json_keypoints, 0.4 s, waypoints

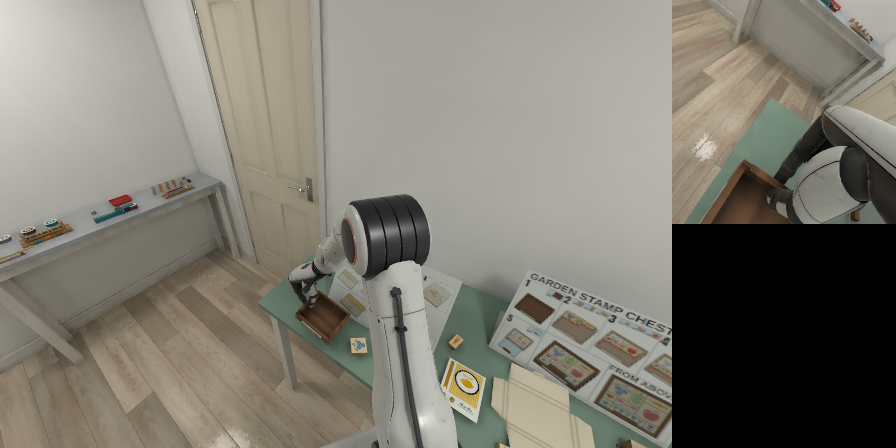R 618 62 81, -11 -7 -99, 79 60 -13, 0, tips 23 51 176, 23 76 178, 9 64 89, -15 61 79, -31 59 72. Base. Camera 26 131 845, 78 -24 -57, -29 -96 0
{"arm": {"points": [630.8, 69.8, 200.0, 610.0, 56.0, 82.2, 625.8, 67.9, 79.7], "thumb": [22.7, 50.5, 176.3], "index": [23.2, 76.4, 177.8], "middle": [9.5, 64.3, 88.8], "ring": [-14.7, 60.5, 79.4], "little": [-31.2, 59.5, 72.4]}, "base": [0.0, 0.0, 0.000]}

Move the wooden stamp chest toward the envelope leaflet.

{"arm": {"points": [632.3, 69.3, 193.4, 611.3, 54.1, 75.9, 626.9, 66.3, 73.2], "thumb": [25.3, 65.3, 171.4], "index": [25.3, 65.3, 174.1], "middle": [9.4, 64.3, 88.7], "ring": [-14.2, 60.3, 79.4], "little": [-30.5, 59.4, 72.6]}, "base": [0.1, 0.0, 0.000]}
